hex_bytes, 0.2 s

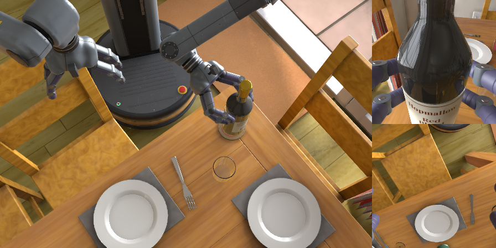R -247 894 431, 0 100 0, 97 0 24, 151, tips 22 -87 176, 22 87 176, -22 87 176, -22 -87 176. L 163 1115 439, 71 34 -62, -66 0 -75, 69, tips 22 44 176, 22 -44 175, -22 -45 175, -22 45 175. Camera 1282, 1 94 33, 100 -1 0

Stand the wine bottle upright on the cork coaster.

8008008008008008000008008008008008008008008008008008008007CB7F9810800800800A40800800800800800800800800800800800800
